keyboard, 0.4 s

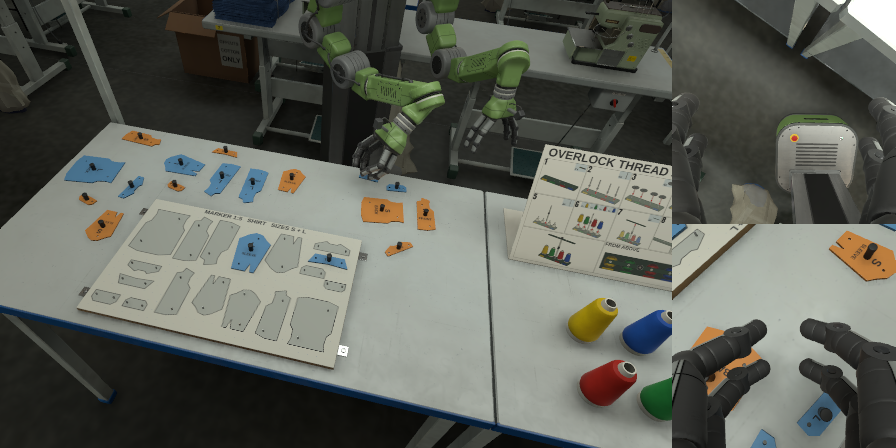R 123 740 865, -60 73 -33, -47 1 88, 25, tips 18 -20 147, 18 20 146, -18 20 146, -18 -20 147. L 527 741 1019, 6 98 -17, -94 0 -34, 126, tips 18 74 147, 18 -74 147, -18 -74 147, -18 74 147. Base. Camera 826, 4 75 66, 100 -6 0

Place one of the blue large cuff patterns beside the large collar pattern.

R> d18 f18 w50 k2 e1 j3
